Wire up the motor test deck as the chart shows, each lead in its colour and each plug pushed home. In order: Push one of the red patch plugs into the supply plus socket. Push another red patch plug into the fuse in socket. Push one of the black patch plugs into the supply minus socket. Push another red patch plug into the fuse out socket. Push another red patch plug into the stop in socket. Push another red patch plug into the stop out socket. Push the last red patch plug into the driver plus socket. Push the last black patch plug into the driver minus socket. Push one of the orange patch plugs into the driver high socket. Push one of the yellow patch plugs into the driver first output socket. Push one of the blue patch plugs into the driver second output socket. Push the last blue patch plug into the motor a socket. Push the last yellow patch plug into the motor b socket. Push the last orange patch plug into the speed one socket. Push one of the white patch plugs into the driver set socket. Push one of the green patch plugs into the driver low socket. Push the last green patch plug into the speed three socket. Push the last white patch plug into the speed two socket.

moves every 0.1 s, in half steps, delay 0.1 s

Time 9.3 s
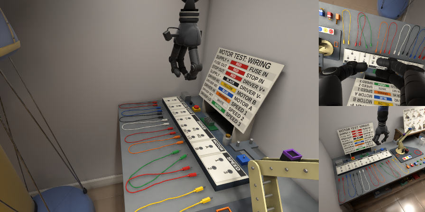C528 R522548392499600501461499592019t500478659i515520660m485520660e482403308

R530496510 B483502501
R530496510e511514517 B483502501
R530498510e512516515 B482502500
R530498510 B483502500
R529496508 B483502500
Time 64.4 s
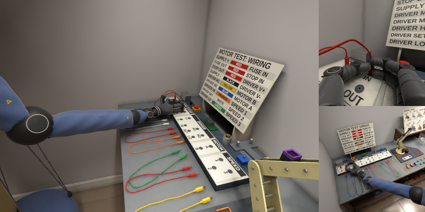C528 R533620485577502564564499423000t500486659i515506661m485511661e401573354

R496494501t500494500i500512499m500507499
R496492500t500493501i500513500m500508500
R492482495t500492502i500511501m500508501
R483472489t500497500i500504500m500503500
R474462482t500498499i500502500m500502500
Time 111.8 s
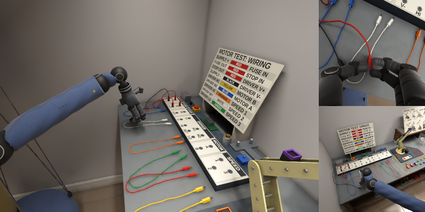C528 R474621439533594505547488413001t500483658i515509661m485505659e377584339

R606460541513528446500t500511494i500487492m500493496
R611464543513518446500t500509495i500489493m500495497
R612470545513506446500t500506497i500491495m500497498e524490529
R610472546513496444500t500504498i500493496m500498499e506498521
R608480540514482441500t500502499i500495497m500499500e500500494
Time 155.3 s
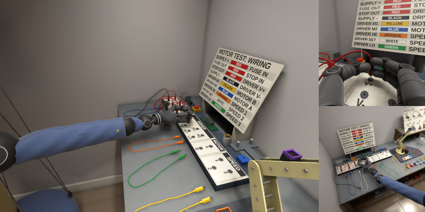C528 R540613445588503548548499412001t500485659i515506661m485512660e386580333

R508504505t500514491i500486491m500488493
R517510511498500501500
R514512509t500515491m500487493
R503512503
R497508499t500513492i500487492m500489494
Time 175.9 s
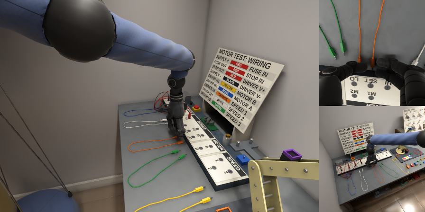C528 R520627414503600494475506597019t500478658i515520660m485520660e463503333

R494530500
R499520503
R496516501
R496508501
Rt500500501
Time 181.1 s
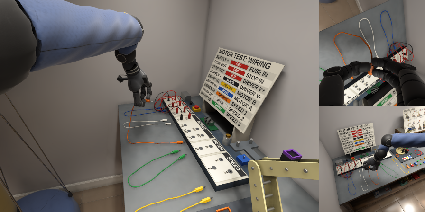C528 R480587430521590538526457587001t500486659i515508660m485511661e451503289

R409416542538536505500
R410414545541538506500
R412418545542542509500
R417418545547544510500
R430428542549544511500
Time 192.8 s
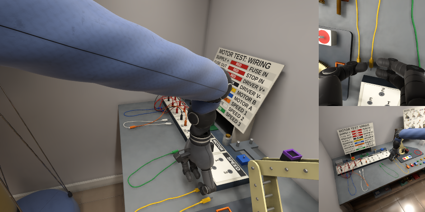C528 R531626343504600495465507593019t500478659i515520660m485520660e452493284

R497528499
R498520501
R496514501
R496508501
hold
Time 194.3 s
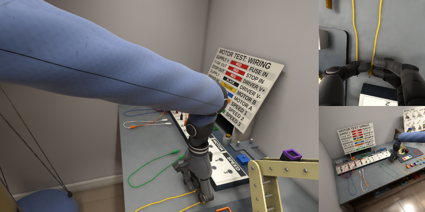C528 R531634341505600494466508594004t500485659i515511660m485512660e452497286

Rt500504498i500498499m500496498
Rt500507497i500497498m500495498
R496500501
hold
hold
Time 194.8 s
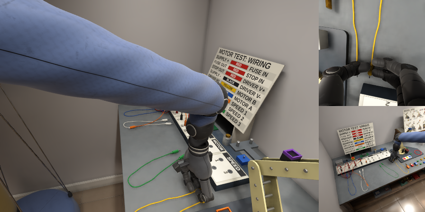C528 R531634342505600494466508594002t500485659i515509660m485511660e452497286

R496504501t500508496i500495498m500493497
R496508501t500513493i500491495m500489494
Rt500517490i500488493m500486492
R495506504m500485492
R495494504t500517489i500488493
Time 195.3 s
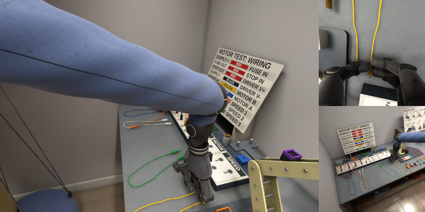C528 R532634341505600493466508594001t500485659i515508660m485511660e452498286

R495482504
R498474501t500518489
R496472501
R496480500
hold
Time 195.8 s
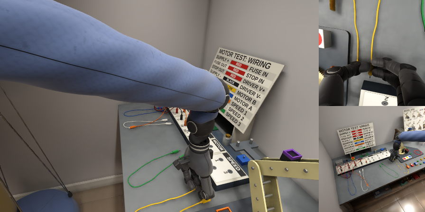C528 R531631342505600494466507594001t500486659i515507660m485511661e452496284

R498496501
hold
R498496501
R496488501
R494476502
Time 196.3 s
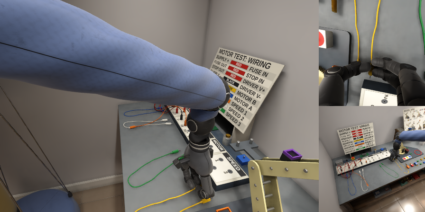C528 R531630342505600494466507594001t500486659i515508660m485512661e452496284

R487450505502502499500e501476485
R477422513504506499500
R465398520512518493500
R456388525520530490500
R452382527524534489500
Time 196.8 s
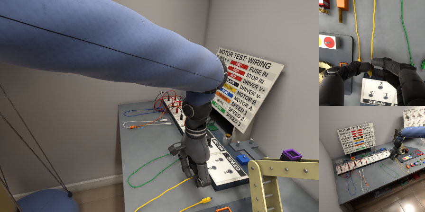C528 R528618343506600496469506595001t500486659i515508660m485512661e449489275

R451382534524534491500
R450384537523532493500e463460437
R450384538522530496500
R453386540523528498500
R452384542525528497500
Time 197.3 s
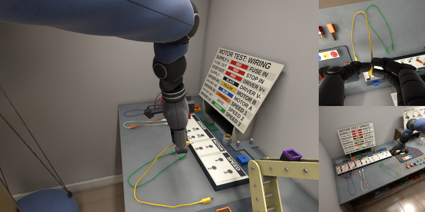C528 R516586352517598513500486599001t500486659i515508660m485511661e439478255

R452386542525528497500
R451386545525528499500
R452388548528528500500
R456390553530528499500e470470467
R458394559532530500500e475470473
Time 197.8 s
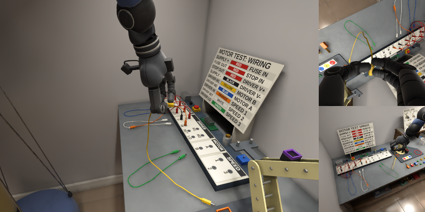C528 R504557363525592529524465590001t500486659i515508660m485511661e430470244

R461394565535534502500
R465400571540536504500
R474412577545538506500
R489434582550538508500
R502464583553538510500
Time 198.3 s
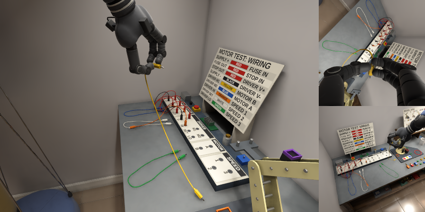C528 R495531380535581547550441563001t500486659i515508660m485512661e426465239

R522500579556536513500
R536532576557534514500
R551560566555530515500e491558505
R559584559553528514500e497570514
R564598548550524513500e498582522
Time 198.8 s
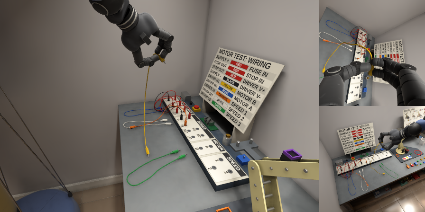C528 R500530399543562565571432518000t500487659i515508660m485512661e425475240

R563604540546520512500e501588530
R562608534541516512500e502592538
R561608530539514513500e503596546
R561610526539514513500e503598552
R562614523537512512500
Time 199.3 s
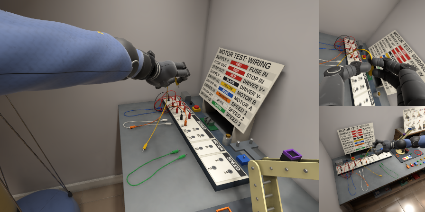C528 R519558411548539578581446477000t500487659i515508660m485512661e427497250

R561612519535510512500
R560614517535510514500
R560616516538510515500e493610586
R557618514538508515500e491612600
R554610511541506516500e488610608
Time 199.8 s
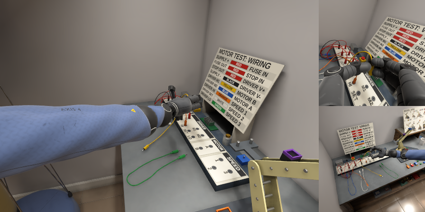C528 R534584417550522584584467458000t500487659i515507660m485512661e427523268

R547606510541506518500e483608618
R534592506529504514500
R523572504515504505500
R511542500504504500500
R501518502
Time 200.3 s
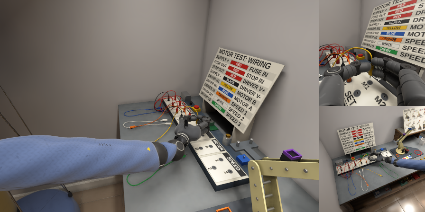C528 R547611419551503586586494450000t500487659i515507660m485512661e424544292

hold
hold
R502504512
R508508521
R505510519499500498500
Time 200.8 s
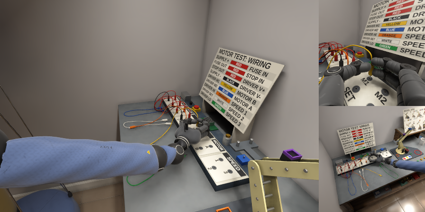C528 R547614420552502586586494449000t500487659i515507660m485512661e424546296

R502510506
R497510499
R496508500
hold
hold
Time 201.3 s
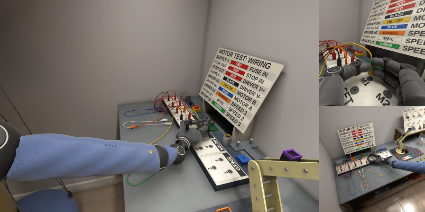C528 R548617422552502586586494449000t500487659i515508660m485512661e424548300

hold
R496506501
R496512501
R496516501
R498516501i500487492m500483491
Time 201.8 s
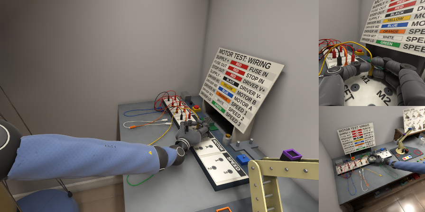C528 R548618422552502586586493449000t500487659i515507660m485512661e424549301

R496518501
R496522501
R496522501
R496526501
hold
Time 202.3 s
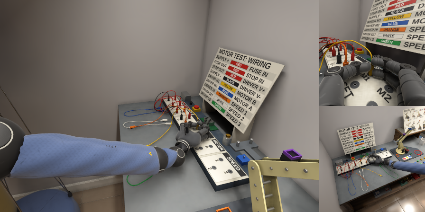C528 R549620422552502586585493449000t500487660i515507660m485511661e424549303

R496526501
hold
hold
R496514501500500500500
R494502502
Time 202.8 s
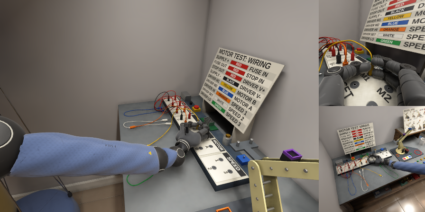C528 R549620422552503585585493448000t500486660i515507660m485511661e424550304

R496500501t500512491i500493494m500489494
R496498501t500502496i500504498m500500498
R494496502t500494499i500511500m500507500e505498507
R494494500t500493499i500512500m500508500
R492484495t500492501i500510501m500508500
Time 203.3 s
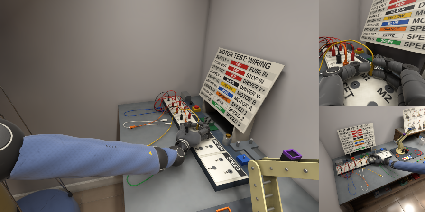C528 R548620422552503585585493448007t500484658i515513659m485514660e424549302

R486474486t500497500i500504500m500504500
R480462476t500498500i500502500m500502500
R476456471
R476452466
R478456470
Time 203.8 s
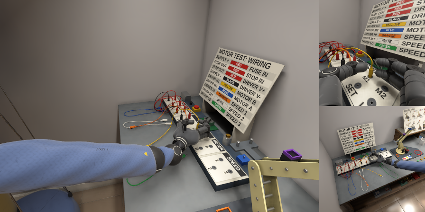C528 R545614418552503585585493448019t500478658i515520660m485520660e422546292

R485472482
hold
hold
hold
hold
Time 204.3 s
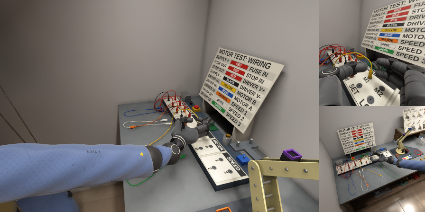C528 R543608413552503585585493448019t500478658i515520660m485520660e421543284

hold
R497496499
R497496499
R497496499
hold
hold
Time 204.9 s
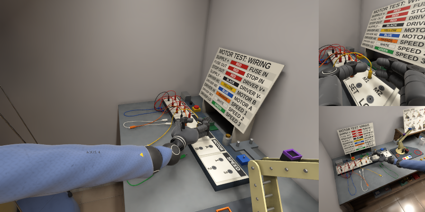C528 R543608413552503585585493448019t500478658i515520660m485520660e421543284

R494490507490500497500t500506500i500495500m500495500e514482492
R487484511478500493500
R484480515463496487500i500495500
R477486519449492483500t500501499i500499499m500499499
R477484524442488482500t500504498i500496498m500496498
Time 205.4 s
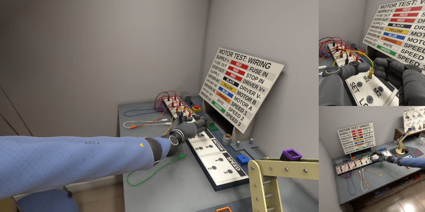C528 R541606415552515584585478452009t500484658i515515660m485515660e424536279

R470486529439482481500t500499500i500499500m500499500e553418482
R467486530442476482500t500503499i500496499m500496499e555418494
R462486536444472483500t500498501i500501501m500501501e556424506
R459488539445468485500t500499501i500501501m500501501
R454486548445464485500
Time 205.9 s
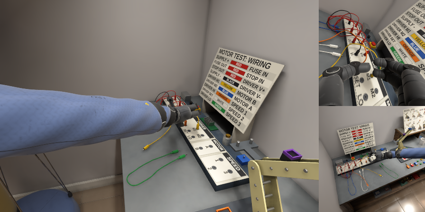C528 R533605422544544578583448483005t500485657i515513659m485513659e436517275

R451486551447462486500
R446486555452458486500
R442486561454454488500e562446566
R440488562455452489500e563446579
R436488568457452489500e561452592
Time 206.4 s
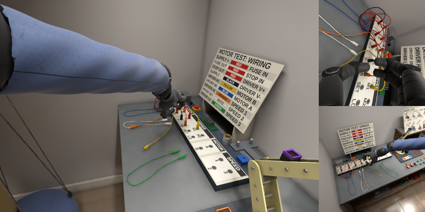C528 R518603436527572564568439541008t500484658i515514660m485514660e450503286

R431488572459450488500e559454602
R424488576460448490500e557456613
R423486579462446491500e553458625
R420488582462446489500e548458636
R418488587462446489500e542456649
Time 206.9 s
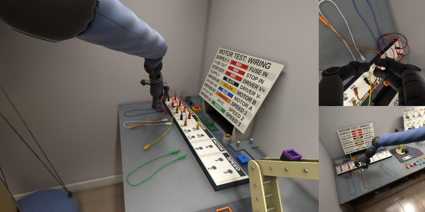C528 R500601453512589545531454583008t500484658i515514660m485514660e463491310

R415490586463450487500e533458659
R415490586462452485500e524458669
R418492581460456481500e513462677
R427492573462462478500e499478674
R442492556466474479500e490488645
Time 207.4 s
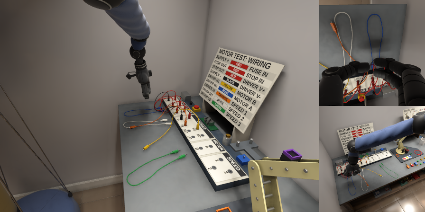C528 R479600472513597519486483597008t500484658i515514660m485514660e470480349

R461496537475486480500
R478496521486496486500
hold
R494500502497500499500
hold
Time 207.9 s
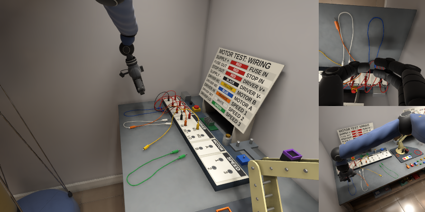C528 R473599478524597507476499597008t500484658i515514660m485514660e468478372

hold
R485510501
R474526499
R459550494
R451564491
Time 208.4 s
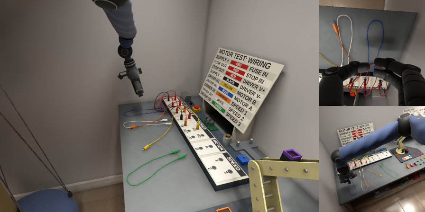C528 R470604478524597506475500597008t500484658i515514660m485514660e467480373

R446574489
R444578489e483554506
R450580492e482552509
R461576494500500500500e481550507
R474562495e484542504
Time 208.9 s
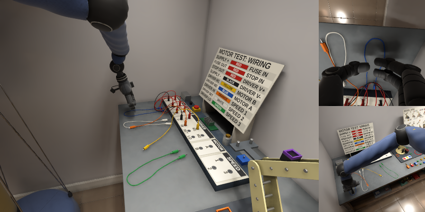C528 R457624475524597506475500597008t500484658i515514660m485514660e463492374

R487544499
R489528500
R486518497
R477508496
R469502493
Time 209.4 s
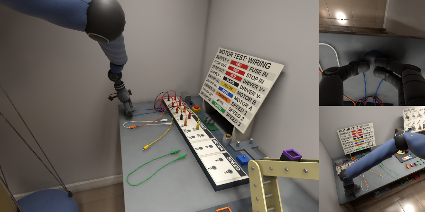C528 R454633474523597506475500597008t500484658i515514660m485514660e460500375

R463500493
R460500492
R460500492
R462500491i500502502e499504503
R462502491
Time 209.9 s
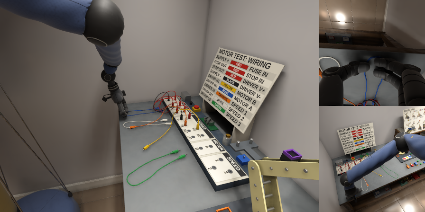C528 R445634472523597506475500597007t500484658i515513659m485514660e460502374

R458506492
R458508492
R458510492t500500501i500503503
R458510492
R462506491
